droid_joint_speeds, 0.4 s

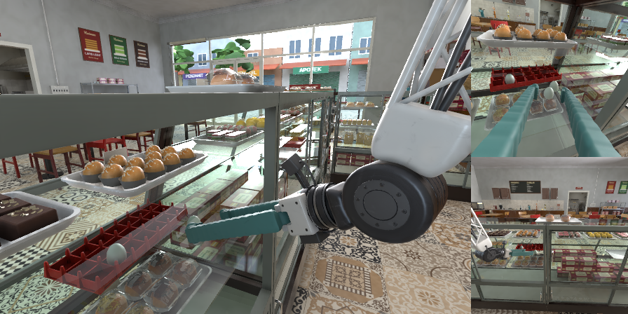R joints 14 21 144 10 -47 -3, 861 -251 87, 82 -33 -47, -38 -93 0, 75. Torso joints 187. Camera 581 208 398, 41 -88 -25, -91 -42 -2

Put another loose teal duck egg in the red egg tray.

[0.01, 0.15, -0.01, -0.04, -0.25, 0.04, 0.60, 0.000]
